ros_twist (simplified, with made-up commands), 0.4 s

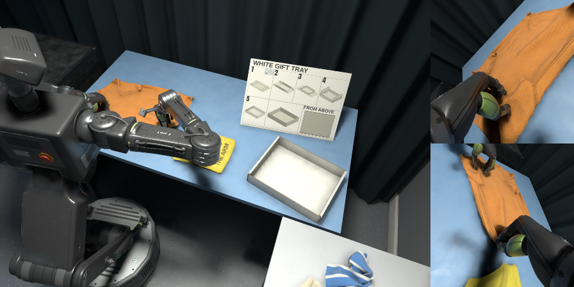R 314 -291 881, -6 -9 -99, 75 65 -11, 0, tips 12 43 124, 21 50 125, 1 52 126, -12 47 122, -27 49 109. L 373 27 824, 5 -2 -100, -92 38 -5, 22, tips 15 -29 125, 21 -65 125, 4 -65 125, -12 -66 121, -27 -68 109. Base. Camera -549 -674 1892, 62 11 -78, 20 -98 1

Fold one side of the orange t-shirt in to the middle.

right_twist: {linear: {x: 0.000, y: 0.000, z: 0.000}, angular: {x: 0.00, y: 0.00, z: 0.00}}
right_gripper: {position: 0.000}
right_thumb: {thumb_x: 0.000, thumb_y: 0.000, thumb_z: 0.000}
right_index: {index_x: 0.000, index_y: 0.000, index_z: 0.000}
right_middle: {middle_x: 0.000, middle_y: 0.000, middle_z: 0.000}
right_ring: {ring_x: 0.000, ring_y: 0.000, ring_z: 0.000}
right_little: {little_x: 0.000, little_y: 0.000, little_z: 0.000}
left_twist: {linear: {x: 0.000, y: 0.000, z: -0.007}, angular: {x: 0.00, y: 0.00, z: 0.00}}
left_gripper: {position: 0.021}
left_thumb: {thumb_x: 0.000, thumb_y: 0.000, thumb_z: 0.000}
left_index: {index_x: 0.000, index_y: 0.000, index_z: 0.000}
left_middle: {middle_x: 0.000, middle_y: 0.000, middle_z: 0.000}
left_ring: {ring_x: 0.000, ring_y: 0.000, ring_z: 0.000}
left_little: {little_x: 0.000, little_y: 0.000, little_z: 0.000}
cmd_vel: {linear: {x: 0.000, y: 0.000}, angular: {z: 0.000}}
